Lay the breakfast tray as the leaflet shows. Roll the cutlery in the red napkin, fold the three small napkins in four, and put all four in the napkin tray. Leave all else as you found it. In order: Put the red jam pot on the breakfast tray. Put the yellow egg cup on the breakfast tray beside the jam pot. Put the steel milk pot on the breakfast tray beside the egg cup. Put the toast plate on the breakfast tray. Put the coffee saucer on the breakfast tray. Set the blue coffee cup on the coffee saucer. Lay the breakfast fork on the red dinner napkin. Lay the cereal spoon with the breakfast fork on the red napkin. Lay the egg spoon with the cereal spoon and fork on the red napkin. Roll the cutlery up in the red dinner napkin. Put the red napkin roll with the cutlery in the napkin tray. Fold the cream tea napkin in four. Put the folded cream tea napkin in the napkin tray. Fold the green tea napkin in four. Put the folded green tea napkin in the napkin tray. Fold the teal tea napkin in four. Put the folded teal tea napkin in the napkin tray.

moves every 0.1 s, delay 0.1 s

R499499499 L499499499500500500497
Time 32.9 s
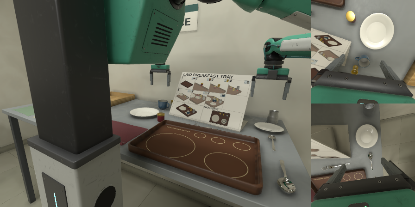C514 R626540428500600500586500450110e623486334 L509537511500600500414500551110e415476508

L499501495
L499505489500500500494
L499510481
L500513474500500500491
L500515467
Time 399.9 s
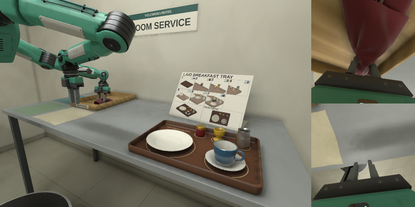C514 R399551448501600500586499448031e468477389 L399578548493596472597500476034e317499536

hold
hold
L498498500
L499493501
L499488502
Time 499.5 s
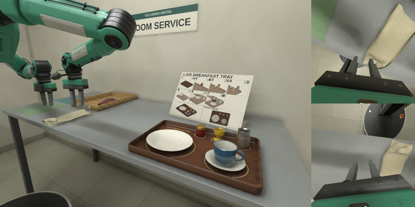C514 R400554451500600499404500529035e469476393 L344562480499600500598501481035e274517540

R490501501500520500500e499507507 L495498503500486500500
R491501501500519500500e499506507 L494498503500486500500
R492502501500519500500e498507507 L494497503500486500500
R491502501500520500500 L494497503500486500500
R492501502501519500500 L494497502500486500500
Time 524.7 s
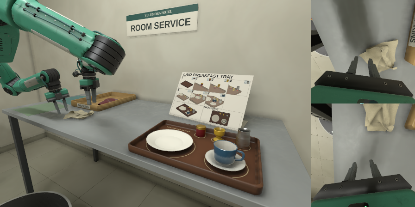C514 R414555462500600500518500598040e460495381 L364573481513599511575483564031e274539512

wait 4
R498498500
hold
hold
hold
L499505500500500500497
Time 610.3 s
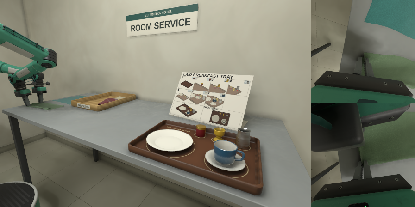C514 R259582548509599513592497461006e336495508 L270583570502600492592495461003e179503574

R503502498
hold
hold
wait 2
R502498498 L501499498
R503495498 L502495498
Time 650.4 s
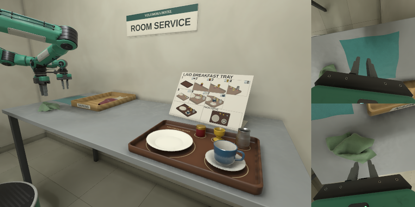C514 R311557524500600500586500449029e385470476 L303559608500600499578500563020e215494577

R499499499500500500500
hold
hold
R499499499 L500498495501503500500
L501498491500507500503
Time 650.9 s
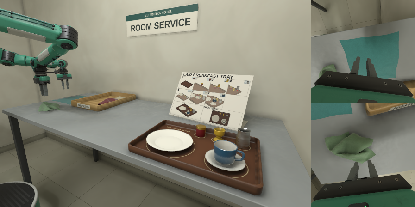C514 R311557523500600500586500448029e385470476 L303559608500600500579500562020e215494577

L501498486500512500500
L502498482500515500500
L503498479500517500500
L504498477500518500500
L504498476500519500500
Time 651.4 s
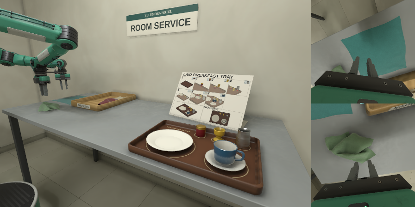C514 R311557523500600500586500449029e385470476 L305559599500600500592500538023e214495577

L503497476500520500503
L503497477500520500500
L503497478500519500500
L504498477499519500500
L504497477499520500500
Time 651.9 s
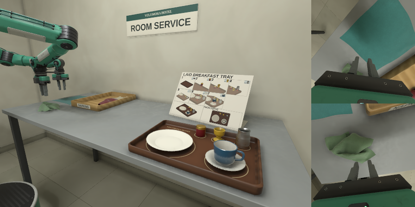C514 R311557523500600500586500449029e385470476 L307558586500600500600500499026e214494577

L504498476500520500500
L504497477500519499500
L503497478500518499503
L502498481500516500500
L502498483500514500500
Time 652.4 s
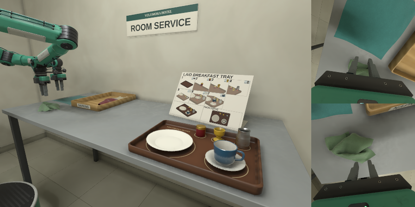C514 R311557523500600500586500449029e385470476 L309557576500600500595500470029e216494577

L502498486500512500500
L502498489500509500500
L501499492500506500500
hold
L499499498
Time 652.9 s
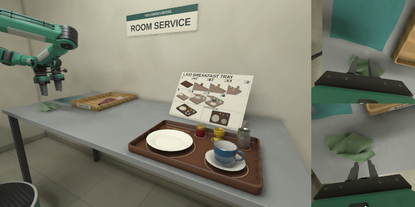C514 R311557523500600500586500449029e385470476 L310557571500600500590500456029e217494577

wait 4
L499499500
hold
hold
hold
R502499496500503500503 L500499497500501500500
R505499492500507500500 L501500495500502500500
R507499487500511500500 L503501492500503500500
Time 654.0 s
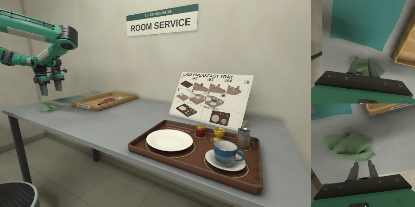C514 R311557523500600500584500446032e386470475 L310557570500600500590500456029e217494577

R510499483500514500500 L504502491500503500503
R512499480500516500500 L504502490500504500500
R513498478500518500500 L504502489500504500500
R512498478500519500500 L505503487500505500500
R513498478500519500500 L505503486500505500500
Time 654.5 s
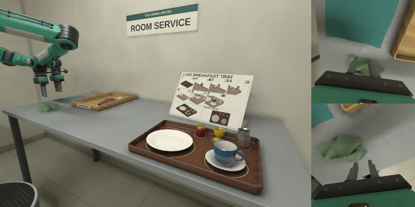C514 R317556513500600500566500425032e391471463 L312558566500600500586500450032e220495575

R513499478500519499500 L506504485500506500500
R513499478500519499503 L507504484500506500503
R513499478500519500500 L507505482500507499500
R513498478500519500500 L507505482500507499500
R512498478500519500500 L508505482500506500500
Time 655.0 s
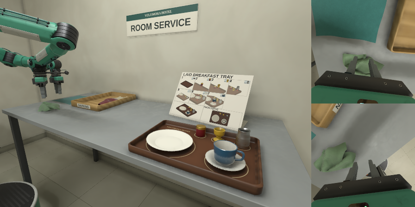C514 R324556502500600500536500407035e396472448 L316561557500600500580500440035e225497573

R512499480500519500500 L509504482500506500500
R510499484500519500500 L508505483500505500500
R508499487500518500500e502498484 L508505483500505500500
R507499489500519499500 L507505483500504500500
R507499491500519499500 L507505483500504499500
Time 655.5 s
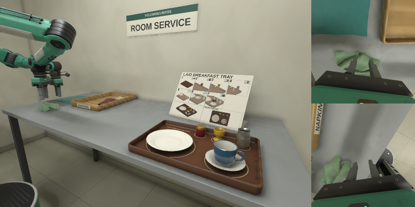C514 R330556493500600500502500400035e398471436 L321564548499600500574500432035e231498569

R506499491500519500500 L507505484500504499500
R506499490500518500500 L507504485500504500500
R506499490500519500500 L506504486500504500500
R506499491500519500500 L505504487500503500500
R506499491500519500500 L505503488500503500500
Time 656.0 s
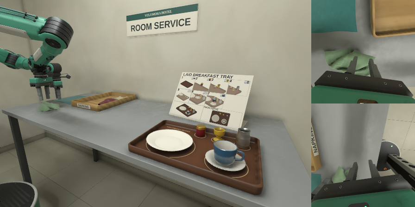C514 R334556488500600500468500405035e399472427 L325567540500600500569500427035e236500565

R506500491500518500500 L505503489500503500500
R506500491500518500500 L504503490500503499500
R506499491500518500500 L504502491500502499500
R506499491500518500500 L503502492500502500500
R505499492500516499500e501496490 L502502493500502500500
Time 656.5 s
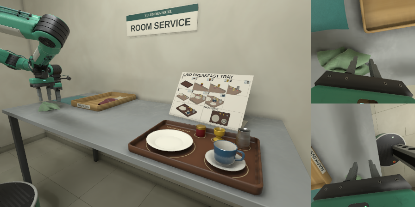C514 R338556484499600500438500421035e399472418 L328569535500600500565500424035e240501563

R504499493500513499500 L502501493500502500500
R503499495500510500500 L502500494
R502499496500508500500 L501500495500501500500
R501499497500506500500 L500500496
R499499498500503500500 L500500498
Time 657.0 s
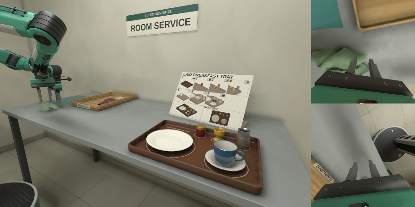C514 R340556481500600500423500436035e399470414 L329570532499600500563500422035e242502561

hold
hold
R499499500
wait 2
R498499500
R497499501
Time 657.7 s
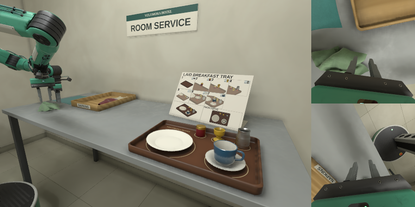C514 R341556481500600500422500437035e399470414 L330570532500600500563500422035e242502561

hold
hold
hold
L498505497
L498512495501501500500
L498516494502501501500
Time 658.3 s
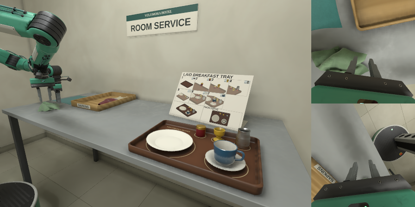C514 R340556481500600500422500437035e399471415 L329572531499600500563500422035e242503560

L498515495
L498512496
L498509498
L499507499
L499506499
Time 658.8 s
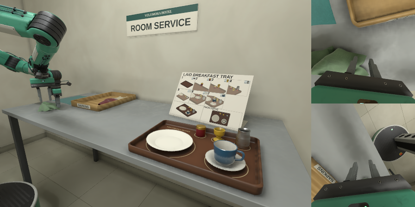C514 R340556481500600500422500437035e399471415 L329579529499600502562502422035e243505557

L499506500
L499506500
L498506500
L498506499
hold
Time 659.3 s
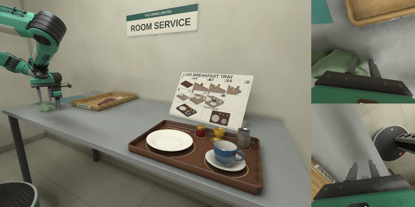C514 R340556481500600500422500437035e399471415 L329583529499600502562502422035e243507556

hold
hold
L498501501500500500494
L497501502500500500488
L497501502
